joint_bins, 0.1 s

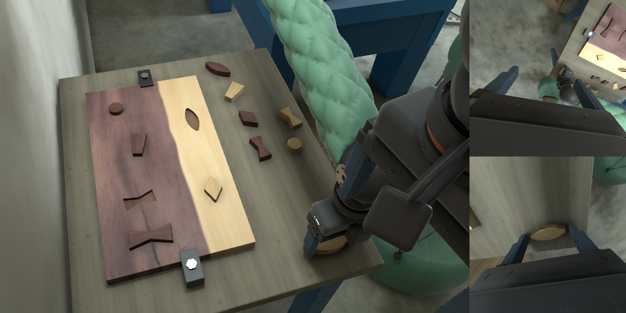R joints 103 13 -106 97 -80 76 -2, 721 144 22, 0 0 -100, -99 12 0, 82. L joints 117 41 -96 84 -71 104 -136, 839 267 355, 0 0 -100, 0 -100 0, 110. Torso joints 518. Camera 1041 330 653, -32 -53 -79, -89 46 5

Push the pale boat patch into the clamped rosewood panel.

128 128 128 128 128 128 128 129 128 128 128 128 128 128 128 255 128
